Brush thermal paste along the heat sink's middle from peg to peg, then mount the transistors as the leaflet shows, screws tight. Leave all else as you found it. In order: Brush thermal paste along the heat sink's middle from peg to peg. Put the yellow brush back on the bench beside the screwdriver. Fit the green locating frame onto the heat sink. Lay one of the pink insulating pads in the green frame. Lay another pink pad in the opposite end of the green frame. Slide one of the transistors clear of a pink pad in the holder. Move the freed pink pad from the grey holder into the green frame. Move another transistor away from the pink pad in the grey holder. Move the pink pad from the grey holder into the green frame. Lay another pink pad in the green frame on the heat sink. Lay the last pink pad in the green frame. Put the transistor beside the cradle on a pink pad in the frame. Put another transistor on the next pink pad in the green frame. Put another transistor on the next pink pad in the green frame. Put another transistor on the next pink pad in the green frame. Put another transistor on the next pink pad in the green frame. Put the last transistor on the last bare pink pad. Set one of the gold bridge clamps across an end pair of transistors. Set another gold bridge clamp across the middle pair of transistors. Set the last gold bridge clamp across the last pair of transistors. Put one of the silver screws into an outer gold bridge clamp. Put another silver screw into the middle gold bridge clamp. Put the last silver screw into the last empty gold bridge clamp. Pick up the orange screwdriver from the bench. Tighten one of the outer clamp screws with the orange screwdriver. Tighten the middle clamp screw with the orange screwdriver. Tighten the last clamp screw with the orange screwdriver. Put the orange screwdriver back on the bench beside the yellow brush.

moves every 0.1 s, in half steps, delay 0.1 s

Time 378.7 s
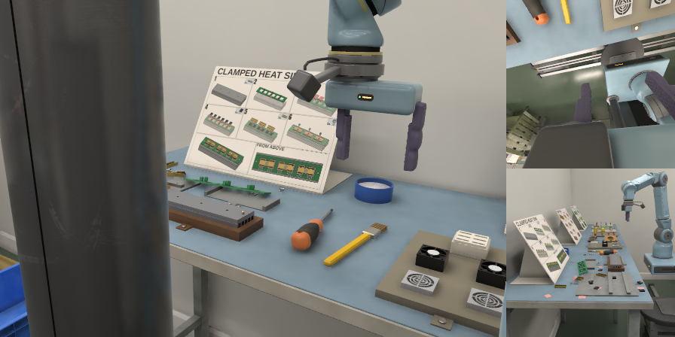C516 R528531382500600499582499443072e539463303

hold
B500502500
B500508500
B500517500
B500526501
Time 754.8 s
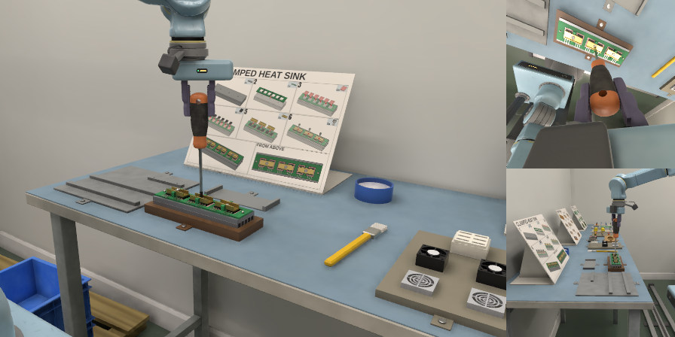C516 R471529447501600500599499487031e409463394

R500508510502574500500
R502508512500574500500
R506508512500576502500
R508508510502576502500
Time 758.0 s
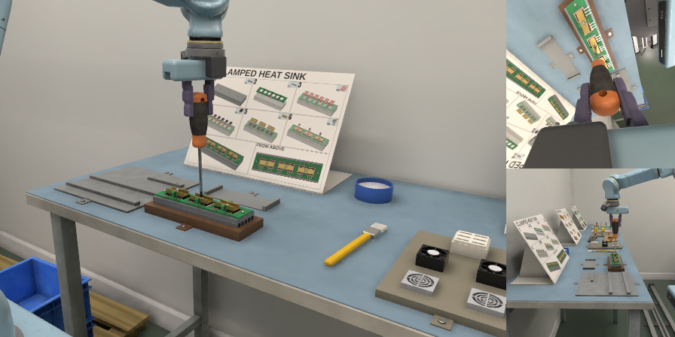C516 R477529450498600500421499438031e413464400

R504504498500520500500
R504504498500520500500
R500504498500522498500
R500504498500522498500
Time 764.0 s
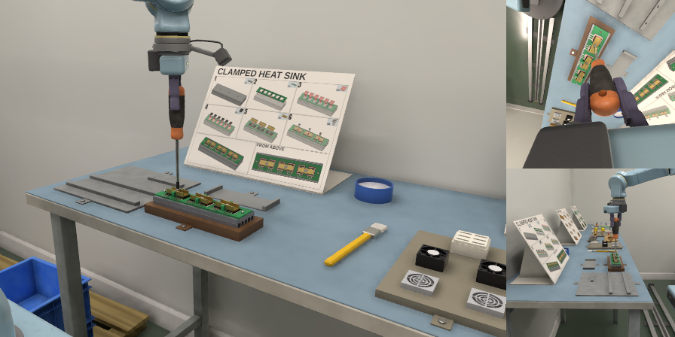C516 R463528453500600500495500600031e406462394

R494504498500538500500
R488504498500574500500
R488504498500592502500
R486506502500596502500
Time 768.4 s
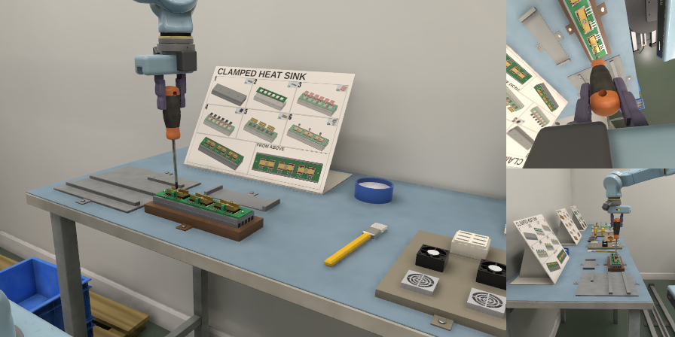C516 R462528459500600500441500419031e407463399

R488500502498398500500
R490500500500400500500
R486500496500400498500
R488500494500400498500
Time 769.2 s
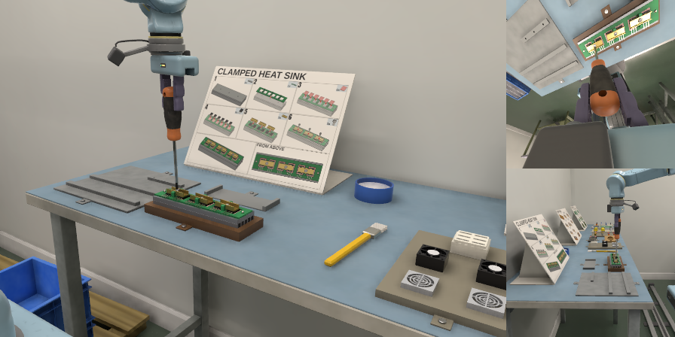C516 R458528457500600499578499437031e405462396

R498500488500406500500
R502500486500406500500
R504500486500404500500
R502500488500404498500
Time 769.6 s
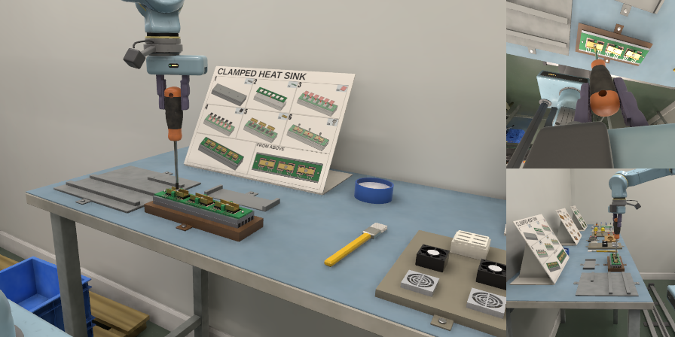C516 R458528454500600500600500504031e404462394

R504500492498406498500
R508498494498406500500
R510500492500408500500
R512500494500406500500
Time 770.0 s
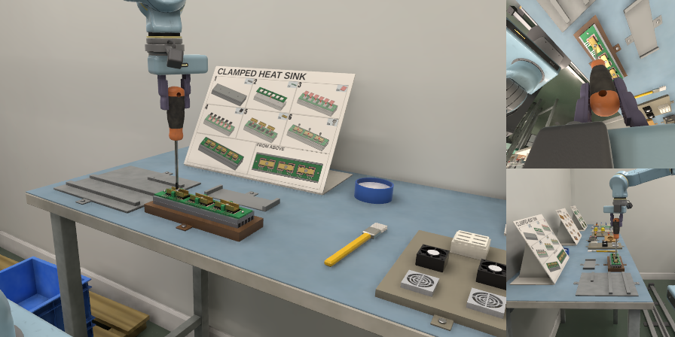C516 R460528453500600500573500568031e404462394

R510498496500406498500
R514500500500404500500
R512498500500406500500
R510504502500426500500
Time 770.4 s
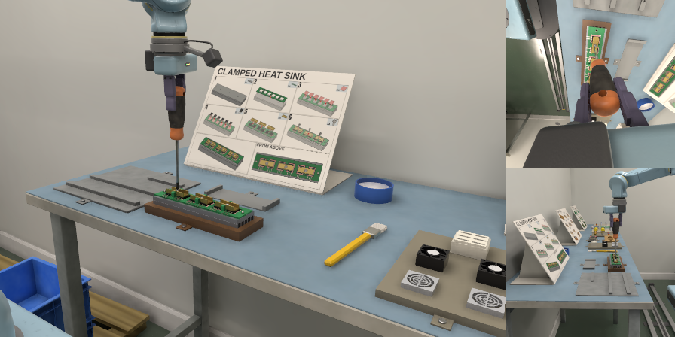C516 R462528452500600500510500599031e406462394

R504510502500466500500
R498510500500514500500
R490506498500560500500
R486506498500586500500
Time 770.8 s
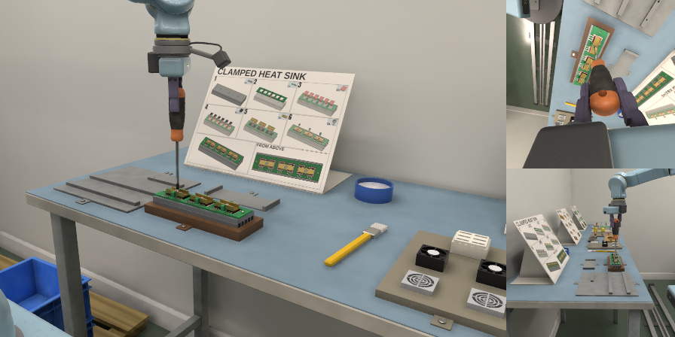C516 R462528452500600501515499599031e405462394

R488506500500594502500
R488506504500596502500
R488506506500598502500
R488506508500596502500
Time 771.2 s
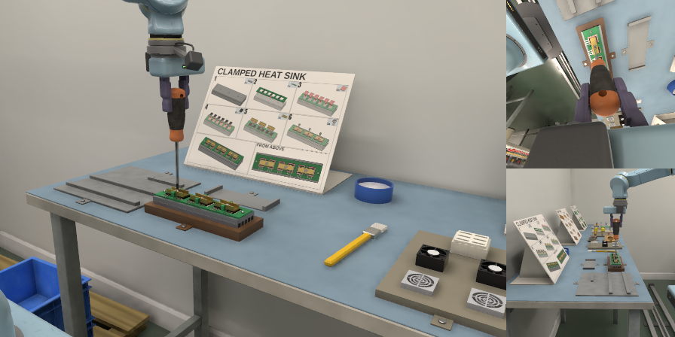C516 R459528453501600501575499566031e404462394

R490506510500598502500
R492506512500596502500
R494506512500596502500
R498506514500596502500
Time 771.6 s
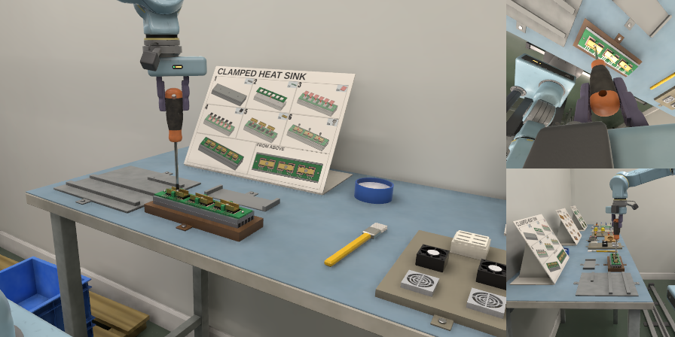C516 R458528455501600500600499500031e404462394

R500506514500598502500
R502506512502598502500
R506506510502598502500
R508508514500600502500
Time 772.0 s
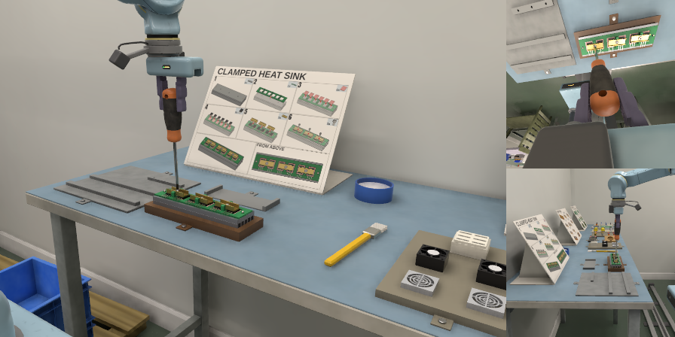C516 R458528458501600500575499434031e405462396

R510508512500602502500
R512506506502598502500e514502504
R514508504502600502500
R514508502502604502500
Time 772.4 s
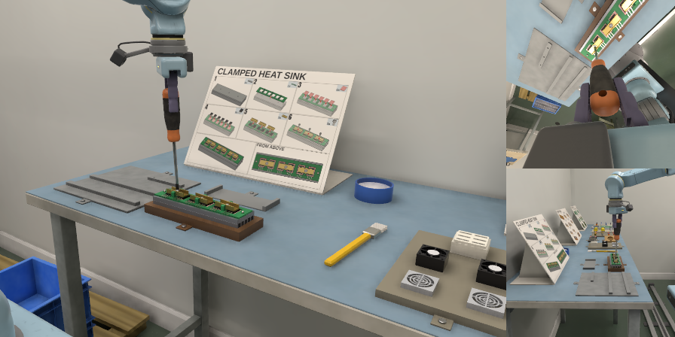C516 R460528459500600500510500401031e408463398

R512508502500606500500
R512508498500606500500
R516508496500604502500
R514508494500604502500
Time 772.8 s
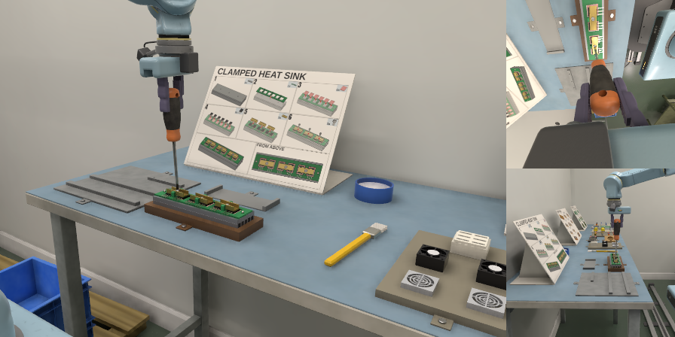C516 R463528459500600500437500422031e409463400

R510508490500604500500
R508508488500606500500
R504508486500606500500
R502508490498600500500
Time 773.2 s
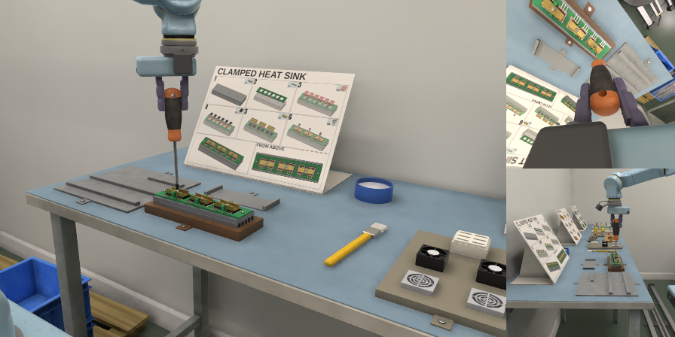C516 R465528457500600501401500488031e408463399

R500508492498564500500
hold
hold
hold
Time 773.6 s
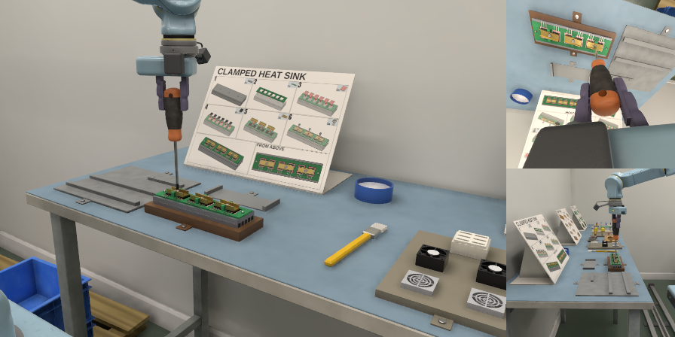C516 R465528456500600500401500516031e408463399

R500498502
R498492500500496500500
R498490506500460500500
R498494510500420500500
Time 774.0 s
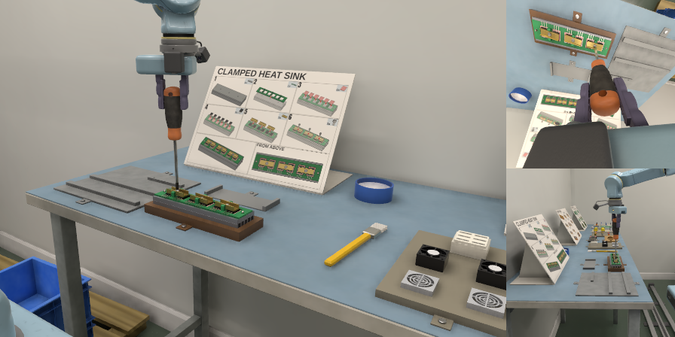C516 R465527457500600500400500503031e408463399

R496502514498402500500
R492502508500398500500
R492502508500398500500
R488500506500396498500
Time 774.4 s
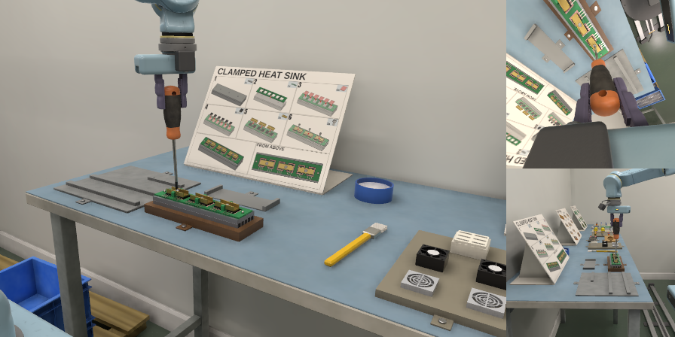C516 R463527459499600500425500433031e408463400

R486502506498398498500
R484500502498398498500
R490500498500398500500
R490498494500398500500
